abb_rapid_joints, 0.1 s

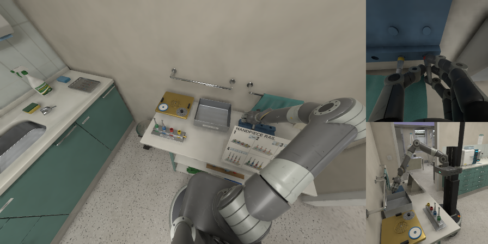R joints 34 56 24 97 20 1 -136, 753 -128 83, 55 11 -83, -3 99 11, 10, tips 0 -14 174, 30 5 175, 0 20 178, -30 3 176. Torso joints 846. Base. Camera 8 180 904, 54 19 -82, 33 -95 0
MoveAbsJ [34.3,56.1,23.6,97.0,20.4,1.2,-136.4], vmax, fine, tool0;
g_MoveTo 10.3;
Set_thumb [0.0,-14.1,174.5];
Set_index [30.3,4.6,175.5];
Set_middle [0.0,19.5,178.3];
Set_ring [-30.3,3.1,175.6];
Set_torso [845.9];
Set_base [0.0,0.0,0.0];

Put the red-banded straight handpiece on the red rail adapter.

MoveAbsJ [34.1,54.1,23.2,97.7,20.3,2.4,-135.9], vmax, fine, tool0;
g_MoveTo 0.0;
Set_thumb [0.0,-7.1,171.7];
Set_index [30.3,4.9,175.1];
Set_middle [0.0,9.5,175.4];
Set_ring [-30.3,2.2,175.6];
